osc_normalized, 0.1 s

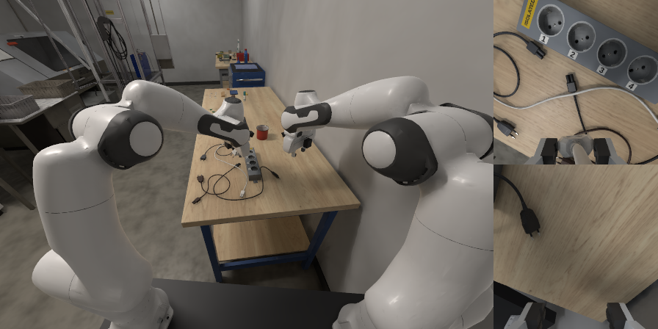R 662 -202 162, -7 -6 -100, 68 -73 0, 58. L 689 114 138, 17 2 -98, -78 -61 -15, 34. Camera -78 6 666, 78 5 -63, 7 -100 0

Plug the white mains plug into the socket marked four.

[0.000, 0.000, 0.000, 0.000, 0.000, 0.000, -0.45, -0.023, -0.063, -0.003, -0.093, -0.067, 0.041, 0.99]
